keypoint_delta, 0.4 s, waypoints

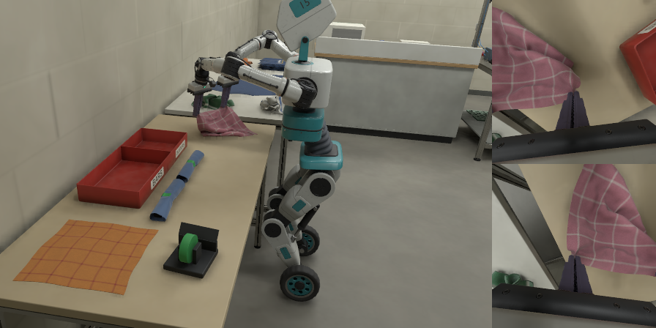R -88 659 2187, -16 98 12, -61 0 -79, 3. L -219 659 2016, -16 98 12, -61 0 -79, 2. Base. Camera 770, 2 42 91, 100 -5 0

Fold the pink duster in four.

R529435477490495516484496510 L525434479490496519485496511 B501500500
